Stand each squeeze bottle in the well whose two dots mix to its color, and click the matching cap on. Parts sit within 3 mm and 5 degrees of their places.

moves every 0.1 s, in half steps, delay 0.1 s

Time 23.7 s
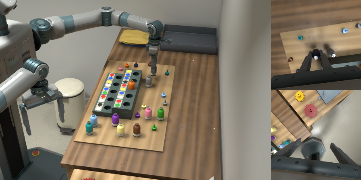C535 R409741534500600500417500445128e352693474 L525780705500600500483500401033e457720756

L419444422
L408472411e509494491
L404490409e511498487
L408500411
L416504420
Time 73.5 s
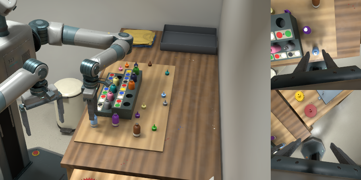C535 R409741533500600500417500445128e352693474 L448783602500600500483500401054e482724679

L498534504
hold
L500504502
L500500502500500500477
hold
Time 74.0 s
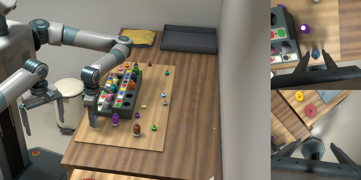C535 R409741533500600500417500445128e352692474 L448791602500600500483500401054e481729680

hold
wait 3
L498486502
L500470502
L507442509
L519418519
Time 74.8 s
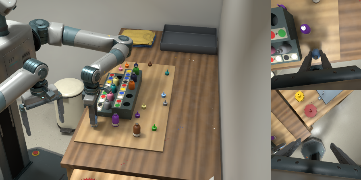C535 R409741533500600500417500445128e352692474 L448789602500600500483500401033e481728680

L539406539
L558406558
L579426576
L592448589
L599472595
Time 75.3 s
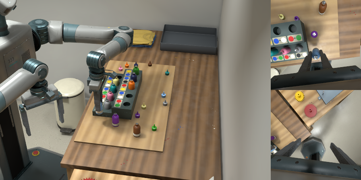C535 R409741533500600500417500445128e352692474 L456773610500600500483500401033e483717690

L601488600
L603498600
L601502600500500498500e476494605
L598504593
L588504585
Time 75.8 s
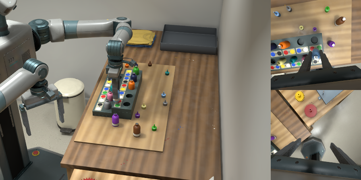C535 R409741533500600500417500445128e352693474 L477770629499600500483500402033e479716713

L567502567
L547500547
L524498526
hold
L502498504
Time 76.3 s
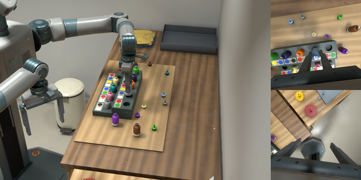C535 R409741534500600500417500445128e352693474 L491771642500600500483500401033e476715725

hold
hold
L498508502
L498518502
L498532502
L500540502
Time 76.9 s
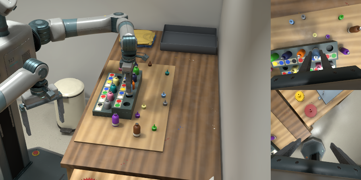C535 R409741533500600500417500445128e352693474 L491772642500600500483500401033e476716725

L500538500
L498530500
L498518500
L498510502500500500515
hold
